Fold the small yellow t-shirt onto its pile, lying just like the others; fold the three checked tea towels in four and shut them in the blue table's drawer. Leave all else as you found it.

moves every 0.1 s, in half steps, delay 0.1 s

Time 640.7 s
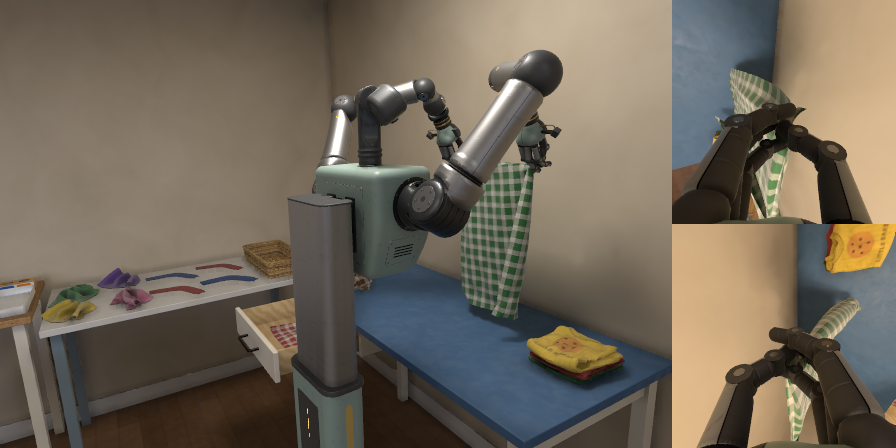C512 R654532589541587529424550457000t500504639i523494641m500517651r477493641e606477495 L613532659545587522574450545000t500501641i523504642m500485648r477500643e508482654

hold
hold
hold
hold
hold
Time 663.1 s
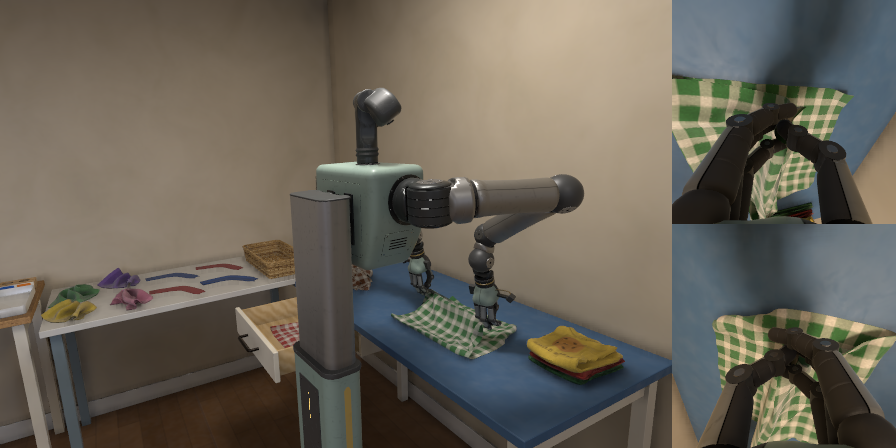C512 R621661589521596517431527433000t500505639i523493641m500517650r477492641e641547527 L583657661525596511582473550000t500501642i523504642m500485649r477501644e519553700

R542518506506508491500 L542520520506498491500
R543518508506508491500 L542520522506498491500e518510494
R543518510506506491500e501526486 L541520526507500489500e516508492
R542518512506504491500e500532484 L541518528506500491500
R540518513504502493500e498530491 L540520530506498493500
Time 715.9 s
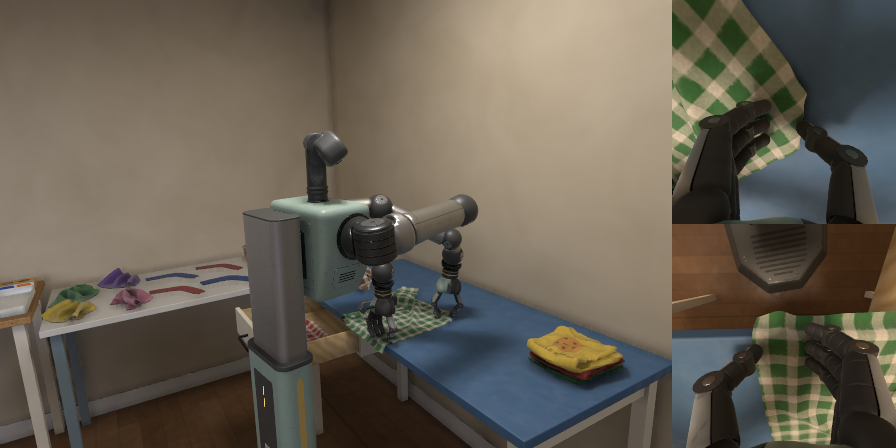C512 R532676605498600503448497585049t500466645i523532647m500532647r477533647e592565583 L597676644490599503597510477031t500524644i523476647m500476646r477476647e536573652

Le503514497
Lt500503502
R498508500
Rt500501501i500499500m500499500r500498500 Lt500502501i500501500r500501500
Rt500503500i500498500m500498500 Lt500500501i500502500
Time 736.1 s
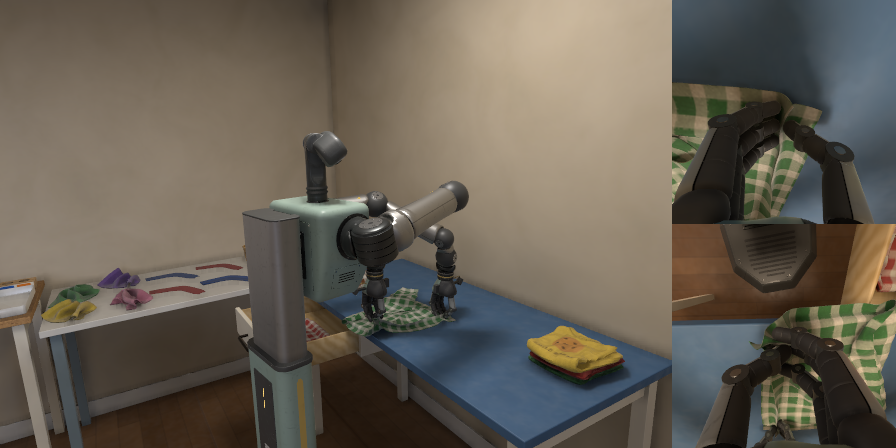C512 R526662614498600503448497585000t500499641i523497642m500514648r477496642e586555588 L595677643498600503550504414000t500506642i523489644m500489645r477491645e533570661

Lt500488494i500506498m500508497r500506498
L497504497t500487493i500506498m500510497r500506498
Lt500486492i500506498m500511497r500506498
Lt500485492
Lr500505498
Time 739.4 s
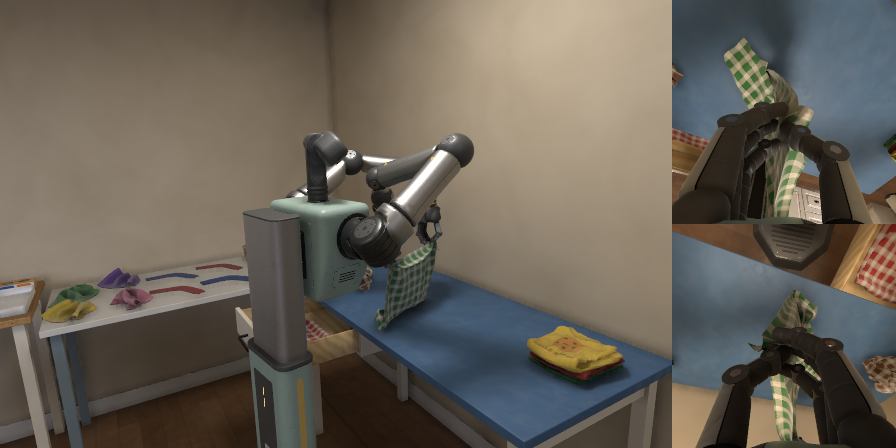C512 R541611619508599507422502562000t500500641i523497642m500514648r477495641e581516558 L588610679504600501578498438000t500504642i523496644m500487646r477498643e509528676

R527442500501482496500e493478459 L486444534501480496500e482468490
R527442500501482496500e493480461 L485444529501482496500
R527444498501480496500e484476461 L484444525501480496500
R527448500501482494500t500515491e472466461 L484448523503480497500
R515468499501490496500e475474476 L489468512503488497500e492486492
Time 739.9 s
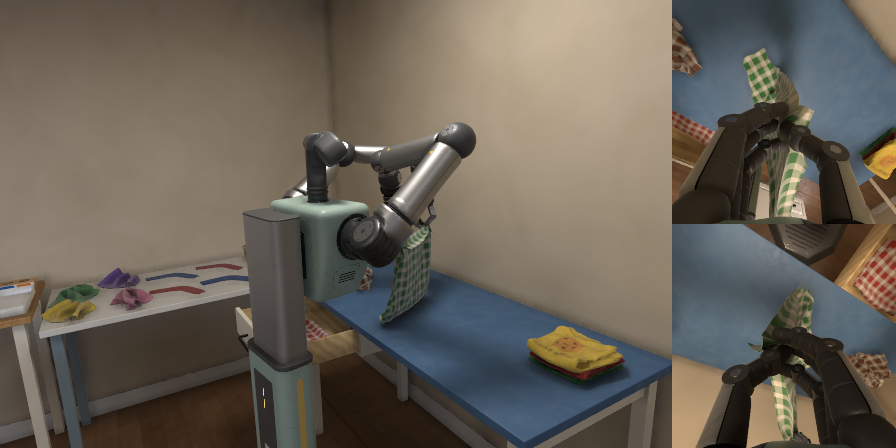C512 R549596619510599510412504547000t500500641i523497642m500514648r477495641e577508547 L585595687507600503588495454000t500504642i523496644m500487647r477498643e503521675

L493488503500496498500e497492493
R498498500
hold
hold
L499498498
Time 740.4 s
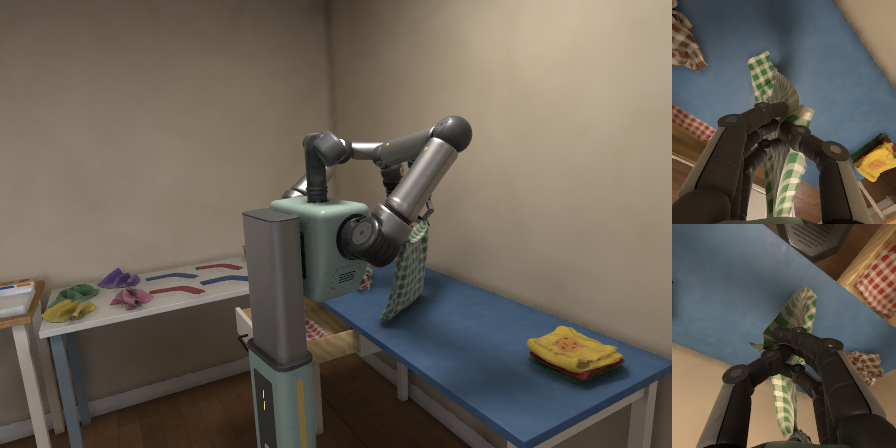C512 R551593620511599510410505544000t500500641i523497642m500514648r477495641e575507545 L584593688508600503590494457000t500504642i523496644m500487647r477498643e502519674

hold
R497498495
hold
R499500498
hold
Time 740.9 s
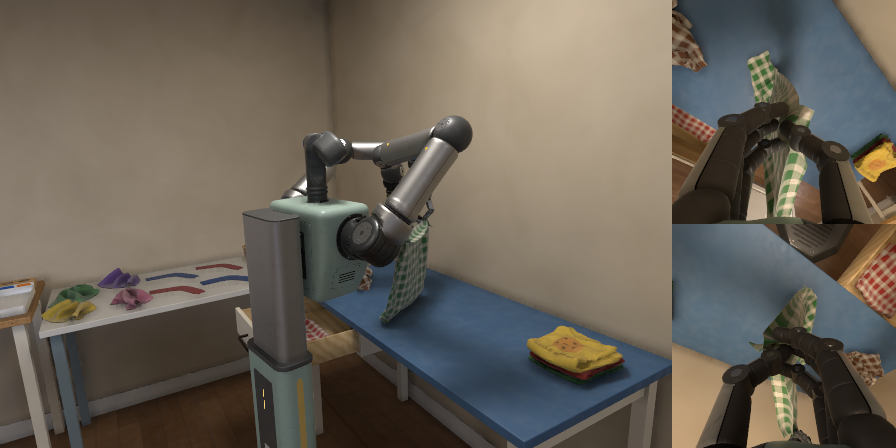C512 R551593619511599510410506544000t500500641i523497642m500514648r477495641e575507545 L584593688508600503590494457000t500504642i523496644m500487647r477498643e502519674

hold
R513476499499490496500 L490476506501490496500
R529454499500480492500 L486452515502482492500
R535444498500478490500 L483442521501478488500e469474501
R540444497500478490500 L481444520500476490500e469474499
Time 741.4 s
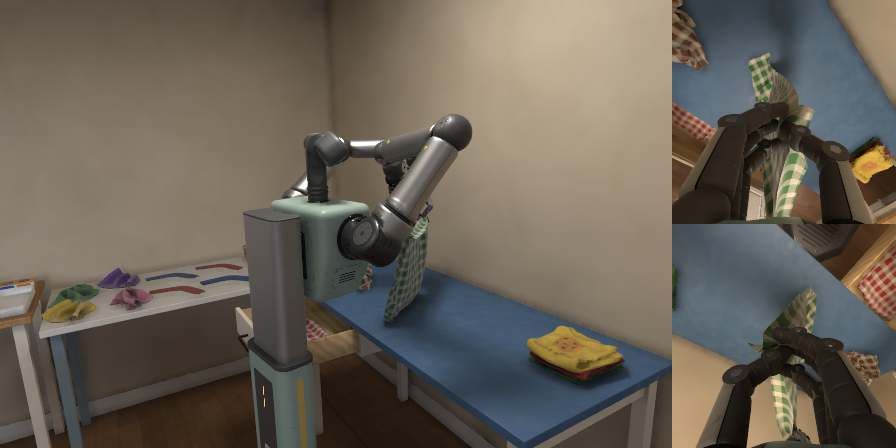C512 R555587620514598511407509536000t500500641i523497642m500514648r477495641e573504541 L583587691511599505593491464000t500504642i523496644m500487647r477498643e497516675

R543444500500478490500 L483446519500478490500e476480498
R549446501503478488500 L485446519500478490500
R549448501503478488500 L486450517502478490500
R549448499500480490500 L486448515502478490500
R549448499500480490500 L487448513500478490500e483478486
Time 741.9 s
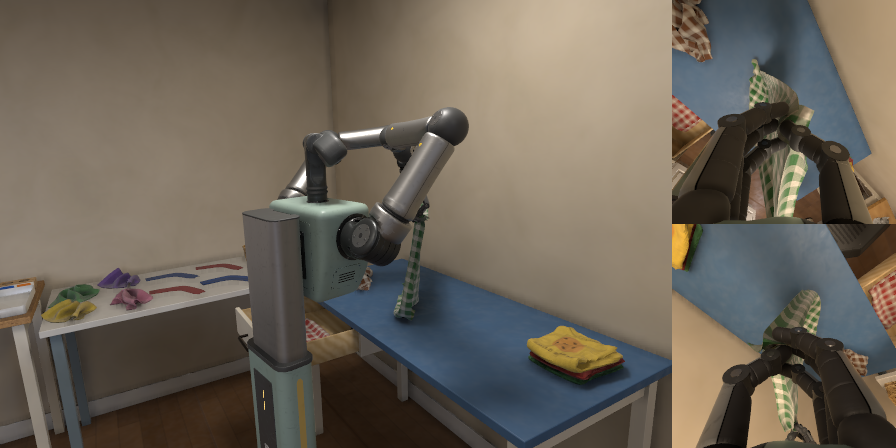C512 R568573620520597516403518516000t500500641i523497642m500514648r477495641e569501534 L579573696520598509597482484000t500504642i523496644m500487647r477498643e489510675

R551450500501478488500 L489450512500478490500e486478482
R551452500501478488500 L490452508502476490500
R553454502500478490500e485490492 L492452506502476490500
R552456504500480490500 L492456506500478490500
R552456506501478488500 L495456505500478490500
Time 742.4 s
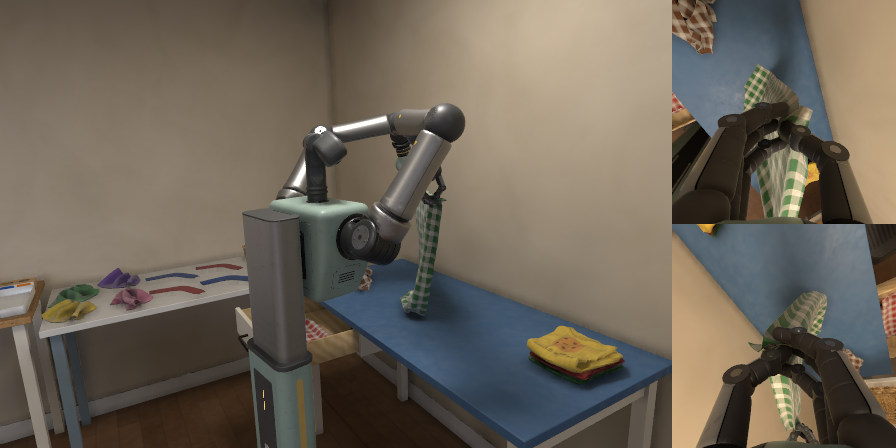C512 R583560621525594521404526497000t500500641i523497642m500514648r477495641e565499531 L577559699526595514596473505000t500504642i523496644m500487647r477498643e484506672

R550458508499480487500 L495458503500478490500
R550460508497482487500 L496458499498480489500e493490486
R552460508497482485500 L498460500499480487500e489488485
R553460510499482485500 L498462500499480487500e490490489
R555462511497482485500 L500462498499480487500
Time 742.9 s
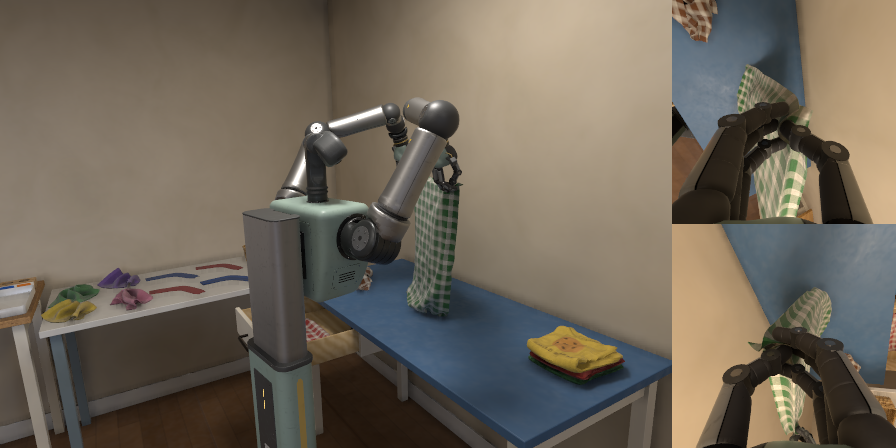C512 R597549624531592526409537479000t500500641i523497642m500514649r477495641e562497533 L577549699533592519590463523000t500504642i523496644m500487647r477498643e481502669

R557464511497482485500 L503462497499480487500
R556464513497482485500 L503464497499480487500
R558466514497482487500 L503466497497480485500
R558468516497482487500 L503466495497480485500
R558468516499482485500 L503468495499480487500m500516494
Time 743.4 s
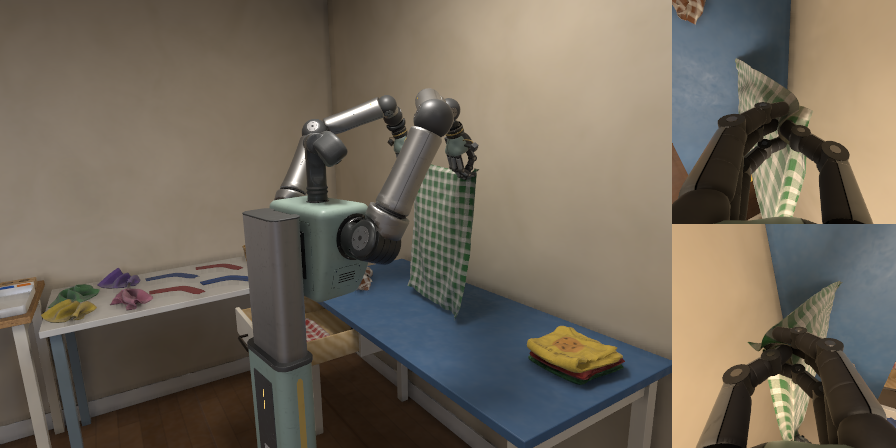C512 R613539629537588529419546463000t500500641i523497642m500514649r477495641e560496540 L578539698541588524579453539000t500504642i523496644m500487647r477498643e479501668

R554472515499484485500 L504472491498482489500r500505498
R547478511498486489500 L504478491498484491500
R533484508498490491500e511510525 L503484495499488494500
R521490505499494494500 L500490498499492496500
L498494500
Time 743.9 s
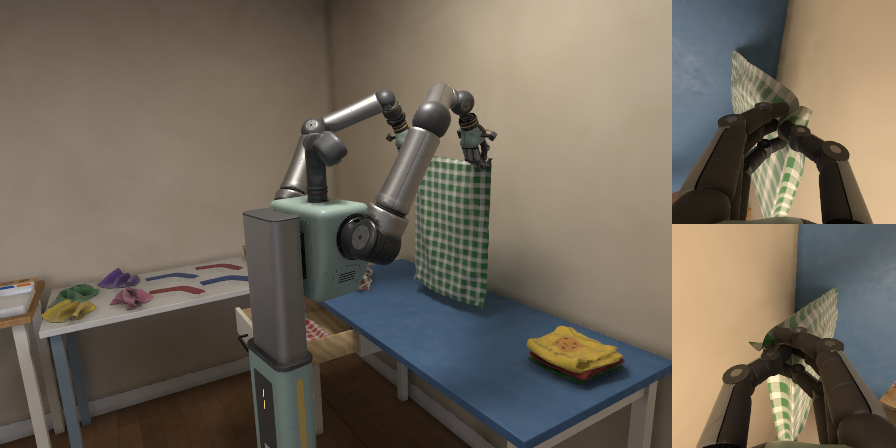C512 R625533633541585534430553452000t500500641i523497642m500514649r477495641e562498545 L581533696544585528569448550000t500504642i523496644m500487647r477498643e479500666

R502498499 L496498499500498498500
hold
hold
L495498503
hold
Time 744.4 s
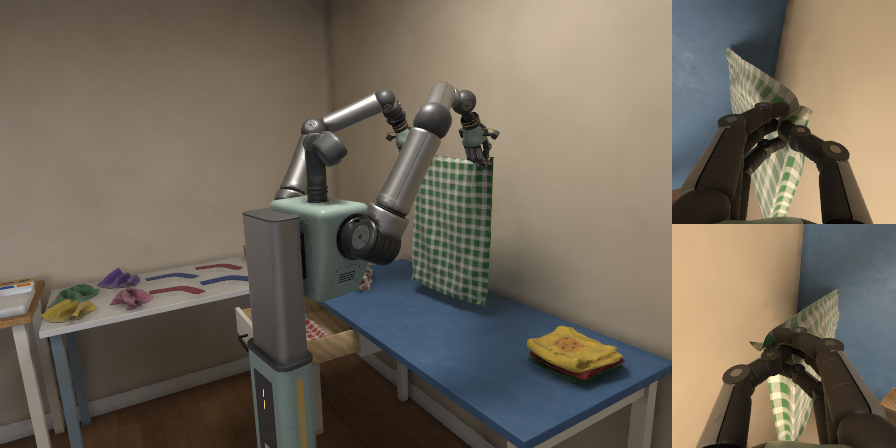C512 R626533633541585534430553452000t500500641i523497642m500514649r477495641e562498545 L581533696545585528568447551000t500504642i523496644m500487647r477498643e479500666

hold
hold
hold
hold
hold
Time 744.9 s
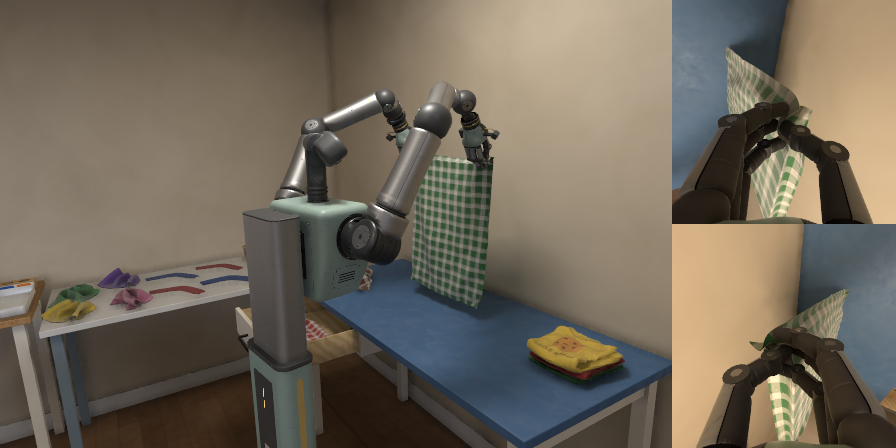C512 R626533633541585534430553452000t500500641i523497642m500514649r477495641e562498545 L581533696545585528568447551000t500504642i523496644m500487647r477498643e479500666

hold
hold
hold
hold
hold
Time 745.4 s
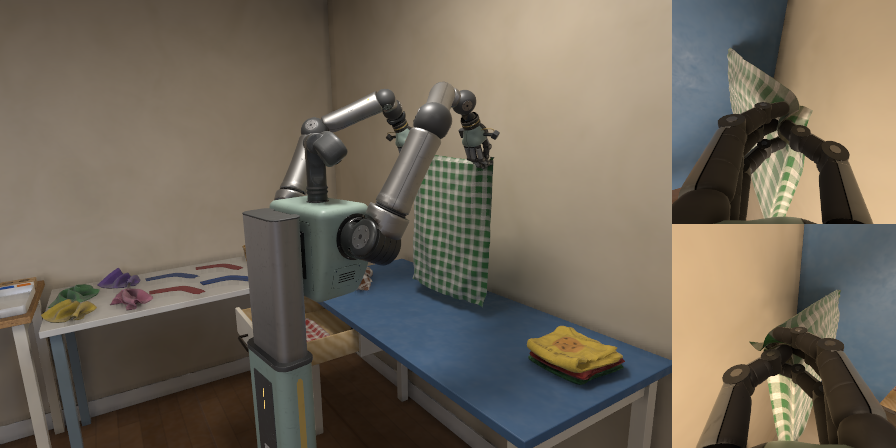C512 R626533633541585534430553452000t500500641i523497642m500514649r477495641e562498545 L581533696545585528568447551000t500504642i523496644m500487647r477498643e479500666

hold
hold
hold
hold
hold
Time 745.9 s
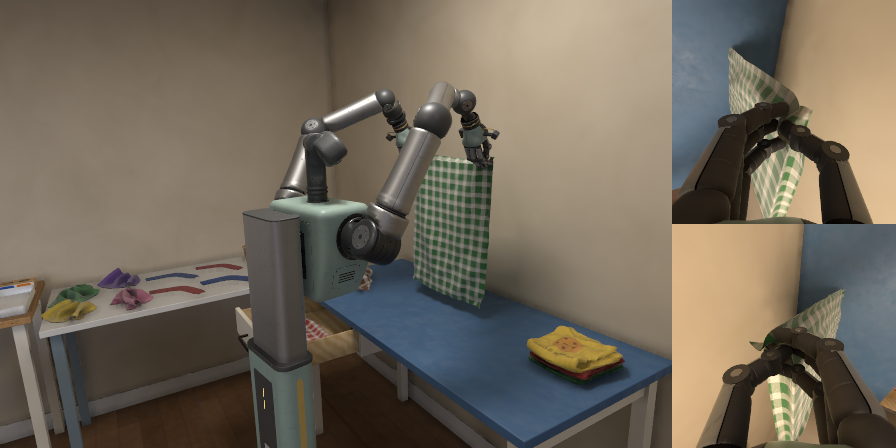C512 R626533633541585534430553452000t500500641i523497642m500514649r477495641e562498545 L581533696545585528568447551000t500504642i523496644m500487647r477498643e479500666

hold
hold
hold
hold
hold
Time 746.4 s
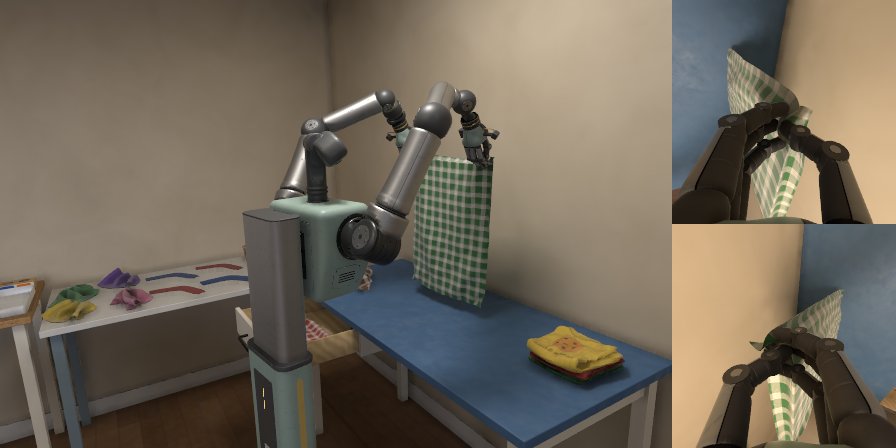C512 R626533633541585534430553452000t500500641i523497642m500514649r477495641e562498545 L581533696545585528568447551000t500504642i523496644m500487647r477498643e479500666

hold
hold
hold
hold
hold
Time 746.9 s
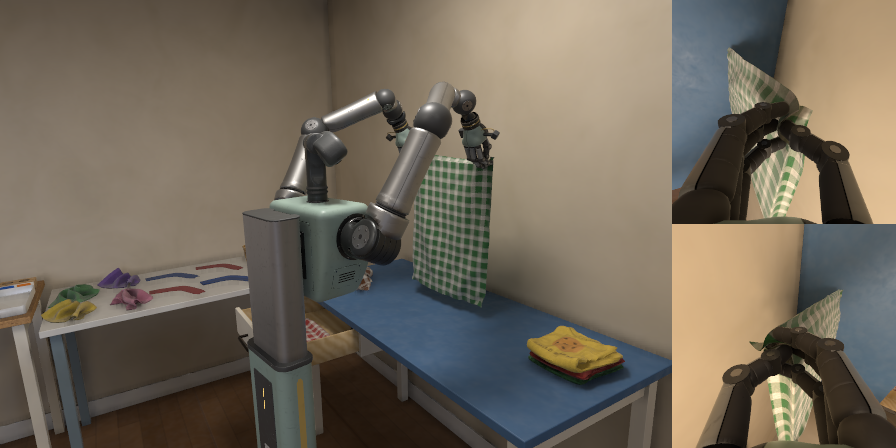C512 R626533633541585534430553452000t500500641i523497642m500514649r477495641e562498545 L581533696545585528568447551000t500504642i523496644m500487647r477498643e479500666

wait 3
R499502498 L496506501
R499504498 L496514501
R497510497498500501500 L494528501500500502500
R495516495497500503500 L492540498497500503500
R488532491497502503500 L487550495497500505500
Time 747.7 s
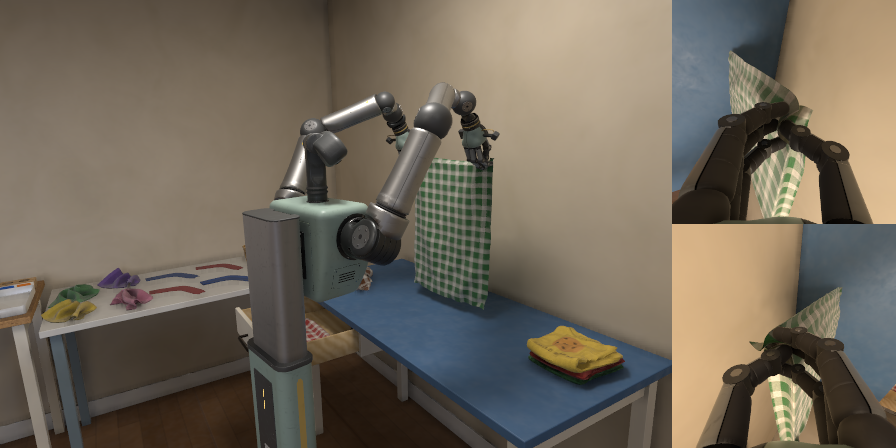C512 R625535633540585533430552451000t500500641i523497642m500514649r477495641e562498545 L580538696544585528568448551000t500504642i523496644m500487647r477498643e478501669

R483546486497502505500 L479554491497500505500
R476552480494500507500 L473550483496500507500
R471550477494500507500 L468548478494500507500
R467546474494502507500 L464544477494500509500e480504514
R463542473494502509500 L460542476494500509500e477496503
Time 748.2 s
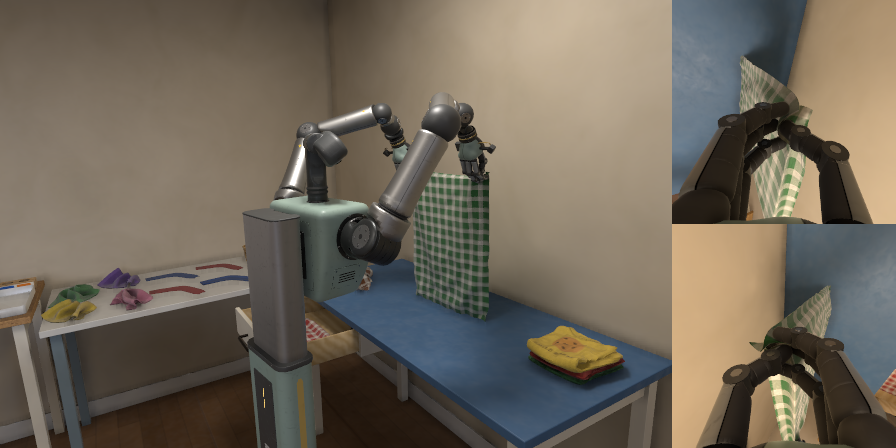C512 R619547629535589530427546449000t500500641i523497642m500514649r477495641e567500538 L574551691539589524571454553000t500504642i523496644m500487647r477498643e472503676

R460540470494500509500 L457538473494500509500e476496505
R458540468494500509500 L455538471494500509500
R460538470494500509500 L457538472494500509500
R460540470494500509500 L457540473494500509500
R462540470494500509500 L461540474494500509500
